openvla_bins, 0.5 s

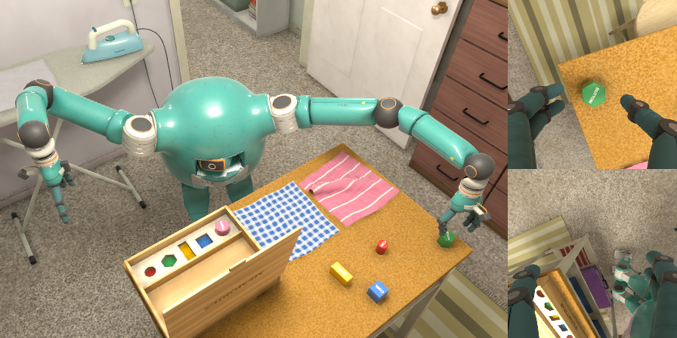R -537 87 1219, 4 74 67, -28 -64 72, 126, tips 0 -75 146, 12 74 147, -12 74 147. L 594 174 1255, 5 77 64, -97 20 -17, 69, tips 0 44 145, 12 -43 147, -12 -42 146. Base. Camera 1136, 0 -67 -74

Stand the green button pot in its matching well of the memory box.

128 128 128 128 128 128 255 128 128 128 128 128 128 128 128 128 123 141 150 128 116 114 114 128 123 128 128 133 128 128 134 128 128 128 128
